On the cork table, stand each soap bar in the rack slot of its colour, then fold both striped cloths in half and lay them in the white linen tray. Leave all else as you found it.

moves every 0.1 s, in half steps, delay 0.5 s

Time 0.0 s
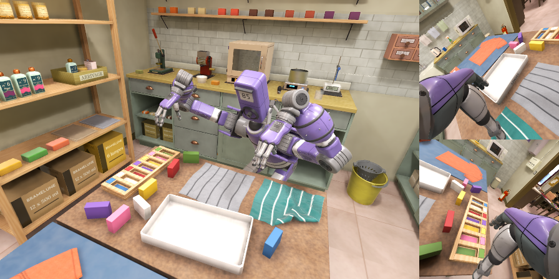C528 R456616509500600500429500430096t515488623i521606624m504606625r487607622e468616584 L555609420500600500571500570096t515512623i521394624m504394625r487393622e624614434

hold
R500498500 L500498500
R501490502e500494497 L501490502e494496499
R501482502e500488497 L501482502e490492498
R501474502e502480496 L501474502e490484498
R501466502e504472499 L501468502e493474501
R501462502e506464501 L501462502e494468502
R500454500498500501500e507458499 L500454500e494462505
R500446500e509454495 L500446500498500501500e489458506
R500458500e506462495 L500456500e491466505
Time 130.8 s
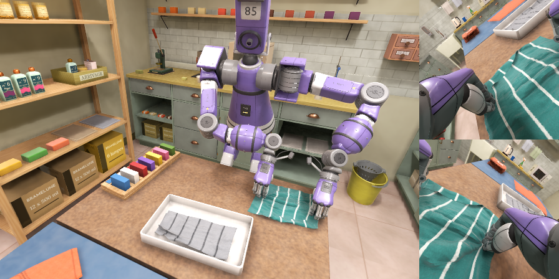C528 R563661432500600500454499411000t515539626i522549625m504552627r488547622e504609484 L607661408500600500546500589000t515461625i521451625m504444626r487453622e662564466

Lt501489496i499507497m501504498
hold
Lt501489497
hold
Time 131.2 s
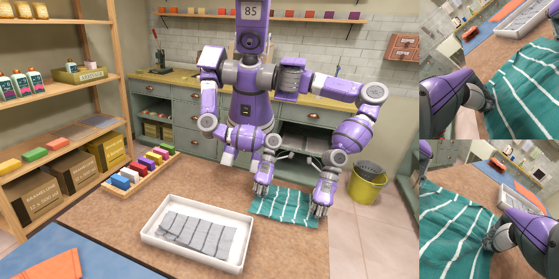C528 R563661432500600500454499411000t515540625i521548625m504552627r488547622e504609484 L606661408500600500546500589000t515459626i522450626m504448626r487453622e662564466

hold
hold
hold
hold
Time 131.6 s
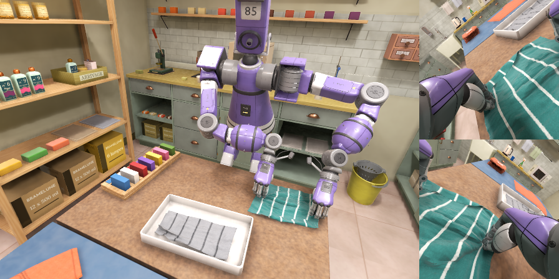C528 R563661432500600500454499411000t515540625i521548625m504552627r488547622e504609484 L606661408500600500546500589000t515458625i522450626m504448626r487453622e662564466

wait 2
R500498500 L501498502
R500492500 L501490502t501490497i499507498m500504498
R500484500 L502482499t501499499i500499500m500496499r499492501
R500476500m500496498 L499476498t501515501i501483502m500488500r499481501
R500476500 L499476498t501524499i500476500m500476500r499472501
R500478500 L500476500t500527499i499475499m500481499r500474500
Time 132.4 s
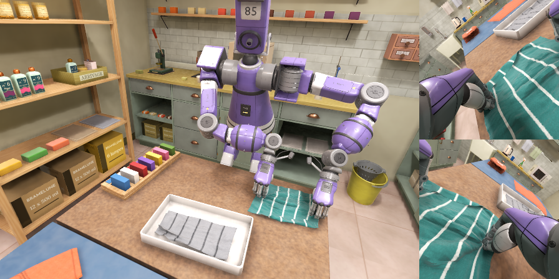C528 R563661432500600499454499411000t515540625i521548625m504552627r488547622e504609484 L607661408500600500546500589000t515457626i522449626m504448626r487453622e662564466

R500484500 L501484502t499519498i499483498m500486499r501485498
R501490502 L500490500m500491499r501493498
R500496500 Lm500494500r501497499
Rt502503499i500501500m500501500r500503500 Lt500501500
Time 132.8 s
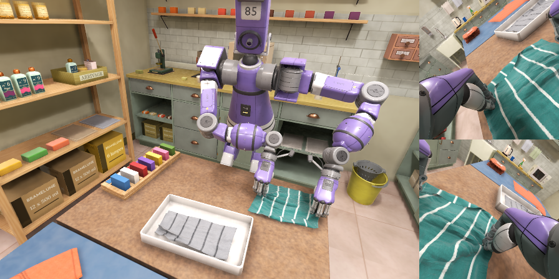C528 R563657432500600500454500411000t514541625i521549625m504550626r488547622e504608483 L607657408500600500546500589007t515463626i522441627m504441626r486441623e664563469

R500500500
hold
Rt502504499
Ri500501500
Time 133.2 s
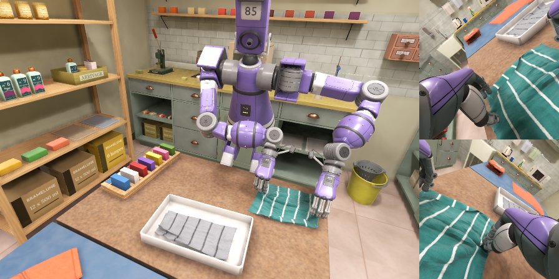C528 R563654432500600500454499411000t513541625i521549625m504549625r488547622e504608482 L607654409500600500546500589049t515485624i521420625m504423625r487421622e664563471

hold
hold
hold
Rt501504499
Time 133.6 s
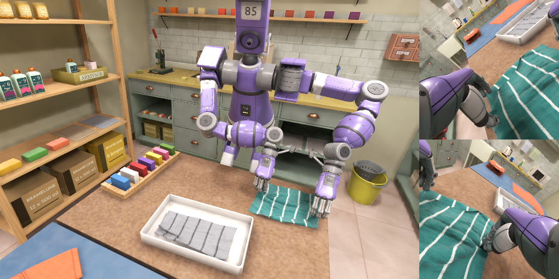C528 R563654432500600500454500411000t513540625i521549625m504550626r488550622e504607482 L607654408500600500546500589052t515487624i522419625m504420625r487419622e664563471

hold
Ri500502500
Rt502503499
hold
hold
Ri501502500
Rt501504498
hold
Rt501504499
Rt501505499m500499499
Ri500501500
Rt501504499i500502500
hold
hold
hold
hold
hold
Rt501503499i501503500
hold
hold
Rt501504499
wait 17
Ri500502500
hold
hold
Rt501503499i501504501r500501500 Lt500497500i499503500m500503500r500503500
Rt501497500i501511503m500505501r499506500 Li499501500m500501500r500505500
Rt501486500i501518502m500515501r500514501 Lt501493500i500503500m500501500
Rt501479500i501522501m500520501r500517500 Lt500497500i500503500m500503500
Ri499518499m500514499r500518500 Lt500497500m500502500
Ri499511498m500511499r500511499 Lt500501500
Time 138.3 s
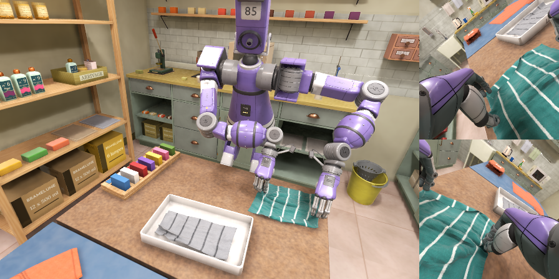C528 R563654432500600500454500411000t513540624i522549625m504550625r488550622e504608482 L607654408500600500546500589051t515486624i521420625m504420625r487419622e664563471

Lt500498500i500501500
Lt500501500m500501500
hold
Rt501501500i499499500
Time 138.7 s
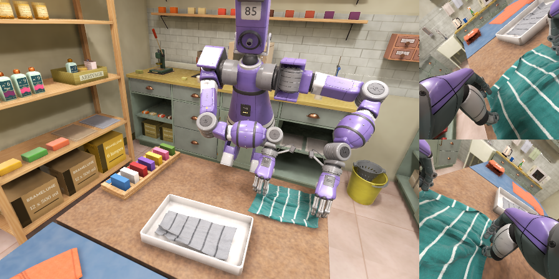C528 R563654432500600500454500411031t514523624i523570627m504568626r487568622e504608482 L607654408500600500546500589043t515481624i521423625m504423625r487424622e664563471

hold
hold
R496512501500498500500 L499510511497498500500
R490524500500496500500 L498522520496494501500
R490532500 L498530517496496501500
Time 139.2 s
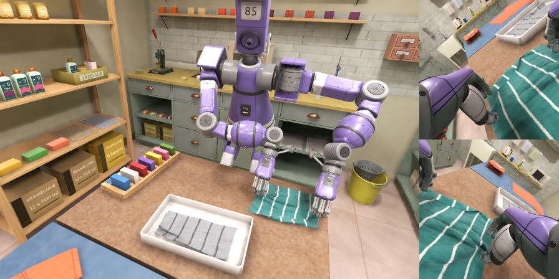C528 R563654432500600500454500411039t514520624i521574625m504574625r487573622e504608482 L607654408500600500546500589043t515482624i521424625m504424625r487424622e664563471

R494532499497498500500 L498534510
R499526498 L500526503498500501500
R500516500500500500500 L500516500
L500506500
R500504500
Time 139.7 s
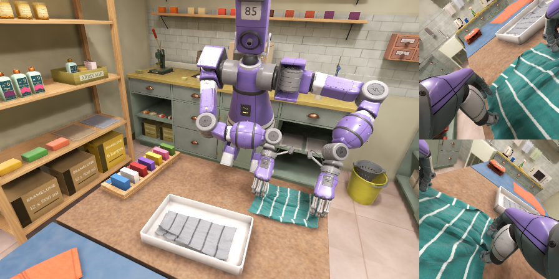C528 R561657432500600500456500410038t515520624i521573625m504574625r487573622e502609484 L607657411499600498544502590043t515482624i521424625m504424625r487424622e664564470

hold
hold
R500502500 L502502499
L502500499
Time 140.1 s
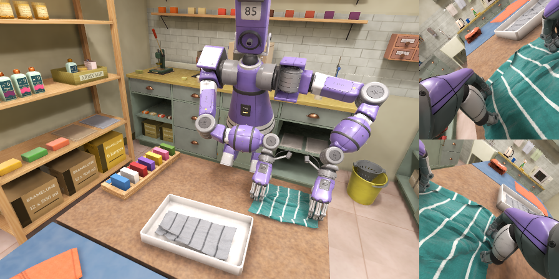C528 R561661432500600499456499410038t515521624i521573625m504574625r487573622e502610485 L606661411499600497544503590043t515483624i521424625m504424625r487424622e663564468

R500500500t500504500i500495500m500496500r500495500 Lt501495500i500505500m500504500r500505500
hold
Ri500495500m500496500r500495500 Lm500505500r500505500
Rt500504500i500495500m500496500r500495500 Lt500495500i500505500m500504500r500505500
Rt500504500i500495500m500496500r500495500 Lt500495500m500504500r500505500
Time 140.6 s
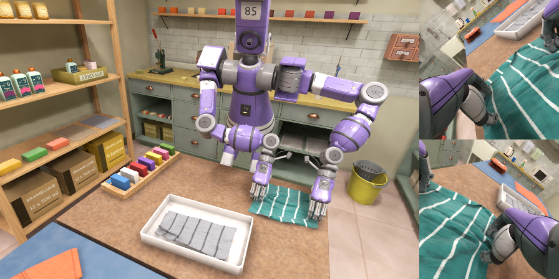C528 R561662432500600499456499410037t515521624i521573625m504574625r487573622e502610485 L606662411499600497544503590043t514482624i521424625m504424625r487424622e663564468

Rt500504500i500495500m500496500r500495500 Li500505500m500504500r500505500
Rt500505500i500495500m500496500r500495500 Lt500494500i500505500m500504500r500505500
Rt500505500i500495500m500496500r500495500 Lt500493499i500505500m500504500r500505500
Rt500506500i500495500m500496500r500495500 Lt500497499i500505500m500504500r500505500
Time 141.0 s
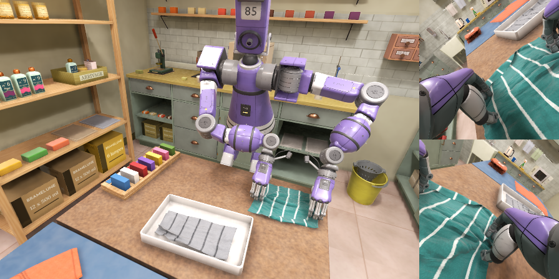C528 R561661432500600499456499410031t515523624i521568625m504570625r487569622e502610485 L606661411499600497544503590037t515480624i521429625m504428625r487429622e663564468

Rt500506500i500495500m500496501r500495500 Li500505500m500504500r500505500
Rt500507500i500495500m500496501r500495500 Li500505500m500505500r500505500
Rt500508499i500494500m500495500r500495500 Li500505500m500505500r500505500
Rt500509499i500494500m500494500r500495500 Li500505500m500505500r500506500
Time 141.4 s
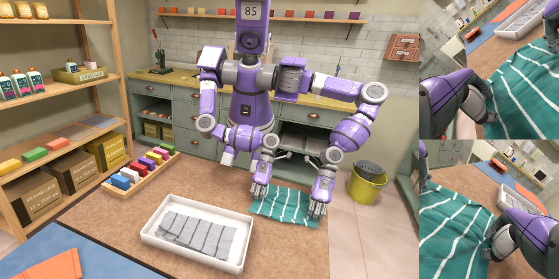C528 R561661432500600499456499410022t515526625i521562625m504565625r487562622e502610485 L606661412499600497544503590030t515480625i521435625m504434625r487435622e663564468

Rt500509499i500494499m500494499r500495500 Li500505500m500505500r500506500
Ri500493499m500494500r500494500 Li500506500m500505500r500506500
Rm500494499r500495500 Li500506500m500505500r500506500
Rt501502499m500494500 Li500506499m500505500r500505500
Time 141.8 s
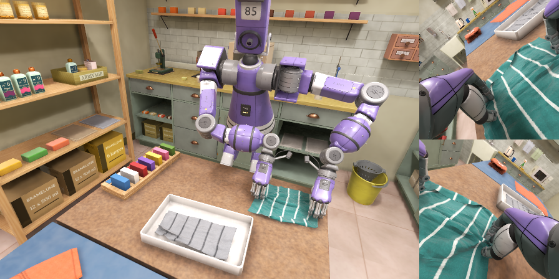C528 R561661432500600499456499410015t515529625i521557626m504560626r487556622e502610485 L606662411499600497544503590023t515476624i521440625m504438625r487441622e663564468

Rm501493499 Li500506499m500506500
Rt501508498i500497499m501497498 Lm500506500
Rt501512497i500496499 Lm500507499
Lt501493499i500501499m500503498
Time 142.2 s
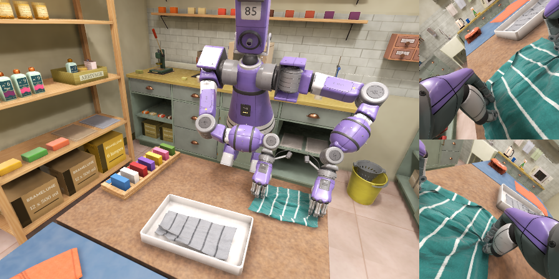C528 R561661432500600499456499410003t514535625i521551626m504554626r487549622e502610485 L606661411499600497544503590016t515477624i521447626m504444626r487449622e663564468

Lt501490499i500502499m500503498
hold
Lt500493499m500502499
Lm500502500
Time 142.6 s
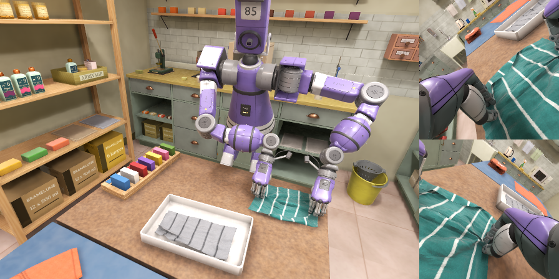C528 R561661431500600499456499410002t515534625i521550626m504552626r487547622e502610485 L606661411499600497544503590011t515477624i521454624m504448627r487453622e663564468

Lt500495500
hold
Lt500495500m500501500
Lt500494499m500502500
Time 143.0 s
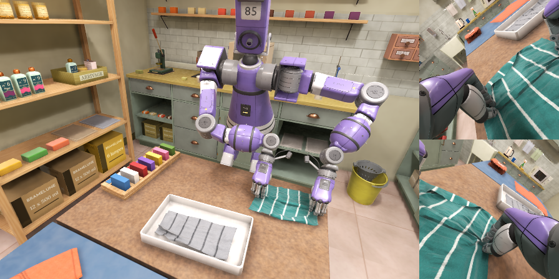C528 R561661432500600499456499410002t515535625i522551626m504553626r487547622e502610485 L606662411499600497544503590001t515471624i521458623m504452625r487453622e663564468

hold
L500500500
hold
R500498500 L500496500
R500494500 L500494500
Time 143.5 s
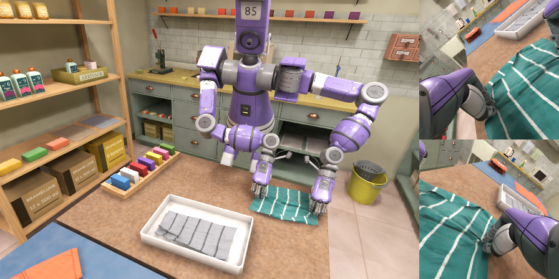C528 R561661432500600499456499410002t515535625i522551626m504553626r487547622e502610485 L606661411499600497544503590000t515468624i520458622m504453625r487453622e663564468

R500488500 L500488500
R500480500 L500480500
R500474500 L500474500
R500470500 L500470500
R500472500 L500472500
R502478499 L500478500
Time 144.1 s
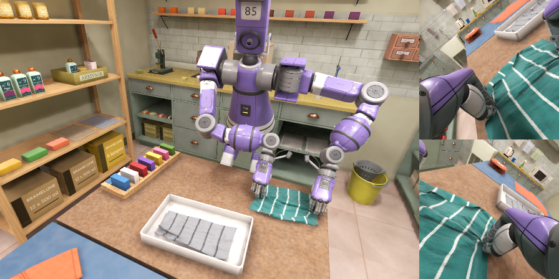C528 R561661432500600499456499410002t515535625i522551626m504553626r487547622e502610484 L606661411499600497544503590000t514467624i521458623m504454625r487453622e663564468

R500486500 L500486500
R500492500
R500498500 L500498500
hold
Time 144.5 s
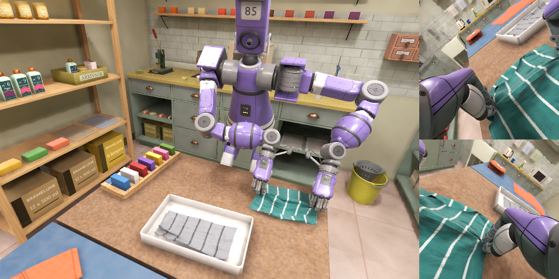C528 R561656432500600499456499410002t515535625i522551626m504553626r487547622e502609483 L606655411499600497544503590000t514467624i521458623m504454625r487453622e665563472

hold
hold
hold
R497490497 L497490497
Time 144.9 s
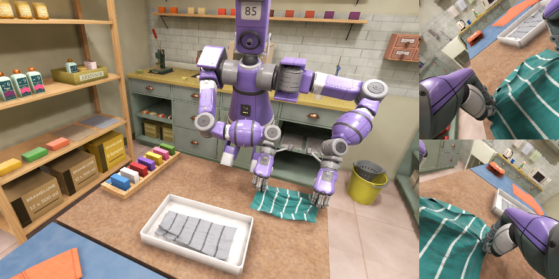C528 R561652432500600499456499410002t515535625i522551626m504553626r487547622e502608483 L606652411499600497544503590000t514467624i521458623m504454625r487453622e666563474

R496476493498500501500 L496476493
R493458485 L494458487498500501500
R492446484496500501500e491466476 L493446482496500501500
R489440480e483446464 L491440479
R488438479497500503500e482432460 L489436478497500503500
R488434479497500503500e484426462 L489434478497500503500
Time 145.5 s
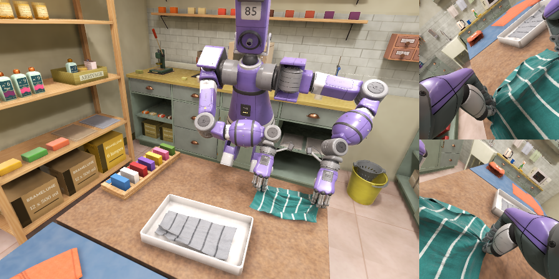C528 R561651431500600499456499410002t515535625i522551626m504553626r487547622e501607482 L606651411499600497544503590000t514467624i521457623m504454625r487453622e666563475

R492434481497500503500e486426467 L491436479
R492448484497500503500e490438475 L493448485498500501500
R493462488e493460485 L494464489
R495480494498500501500 L496480493498500501500
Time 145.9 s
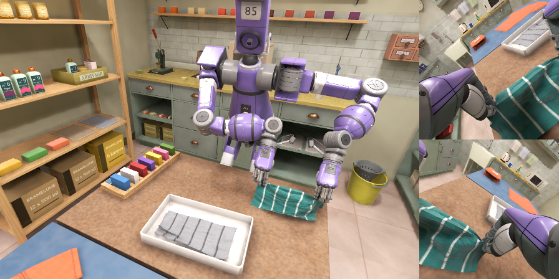C528 R559639427499600496456496410002t515535625i522551626m504553626r487547622e499597475 L604639407498600495544505590000t514467624i521457623m504454625r487453622e668562478

R499492498
hold
hold
hold
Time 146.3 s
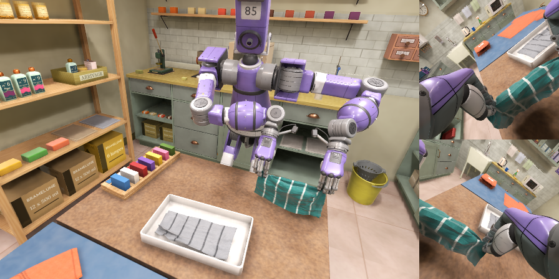C528 R557627423497600494456493410002t515535625i522551626m504553626r487547622e496584470 L602626403497600493544507590000t514467624i521457623m504454625r487453622e668561478

hold
hold
hold
hold
